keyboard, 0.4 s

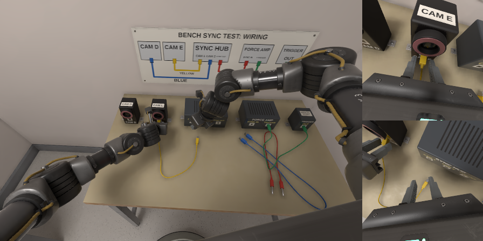R 69 611 472, -22 93 31, 81 0 58, 31. L -112 681 529, 4 66 75, 100 0 -5, 32. Base. Camera 727, 0 78 63, 100 0 0

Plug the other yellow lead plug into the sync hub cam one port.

R> d3 f14 w1 e13 L> a2 r44 s66 l5
